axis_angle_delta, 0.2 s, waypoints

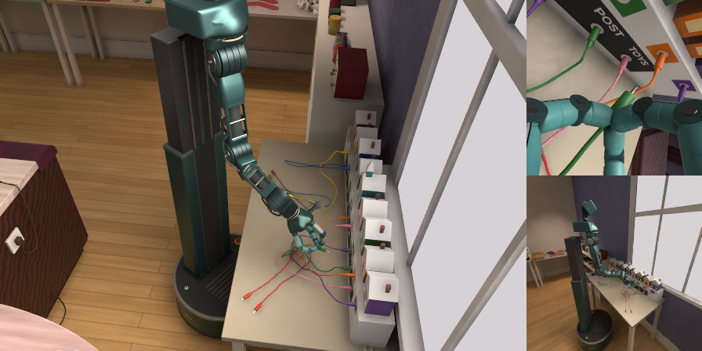R 520 -38 149, 74 2 -67, 46 -75 48, 1, tips 0 -11 137, 5 3 134, -9 5 137. Base. Camera 939 -867 1309, -47 57 -67, 77 64 2

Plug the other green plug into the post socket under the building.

position: 2.0 4.3 -1.7; rotation: 0.12 0.23 0.97 16.6; gripper: 0.0; thumb: 0.0 1.0 -0.7; index: -0.9 -0.5 -0.7; middle: 1.3 -0.8 -1.1
base: 0.0 0.0 0.1
